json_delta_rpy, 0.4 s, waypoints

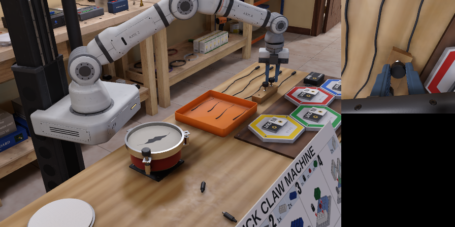R 657 393 61, 0 0 -100, 99 16 0, 24. Base. Camera 823 -1017 673, -35 80 -48, 93 37 -5

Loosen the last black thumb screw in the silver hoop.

{"arm": {"position": {"x": -0.3, "y": -0.2, "z": -3.8}, "rotation": {"roll": -0.1, "pitch": 0.4, "yaw": 0.0}, "grip": 0.34}}
